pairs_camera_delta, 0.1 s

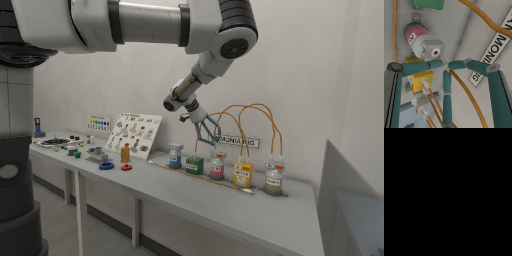R 110 61 853, 51 72 46, 60 -69 41, 11, tips 0 -18 200, 8 3 196, -8 3 196. Base. Camera 358, 3 -99 -14

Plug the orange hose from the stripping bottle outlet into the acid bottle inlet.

position x=-1 y=+3 z=+1 rotation rx=+0.7 ry=-0.4 rz=+3.2 grip=-11 thumb thumb_x=+0 thumb_y=+0 thumb_z=+0 index index_x=-9 index_y=-2 index_z=-3 middle middle_x=+8 middle_y=-1 middle_z=-3 | base forward=+0 left=+0 turn_left=+0.0
